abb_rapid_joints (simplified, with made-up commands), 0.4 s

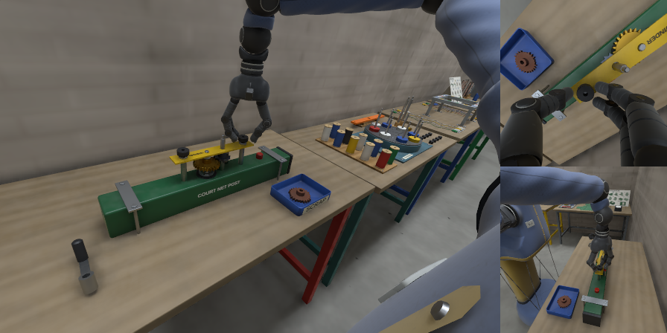R joints 126 44 -117 116 -78 22 110, 679 -252 183, 0 0 -100, 66 75 0, 35, tips 0 -30 177, 15 29 178, -15 28 178. Torso joints 563. Camera 152 163 472, 65 -56 -51, -60 -79 11
MoveAbsJ [126.2,43.5,-117.4,116.4,-77.7,21.9,110.2], v10, fine, tool0;
g_MoveTo 35.4;
Set_thumb [0.0,-29.7,176.8];
Set_index [15.2,28.8,178.3];
Set_middle [-15.2,27.6,178.1];
Set_torso [562.5];

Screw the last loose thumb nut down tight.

MoveAbsJ [128.0,42.6,-120.0,116.3,-75.9,22.3,65.8], v30, fine, tool0;
g_MoveTo 35.9;
Set_thumb [0.0,-29.9,176.7];
Set_index [15.2,29.1,178.3];
Set_middle [-15.2,28.1,178.2];
Set_torso [561.6];
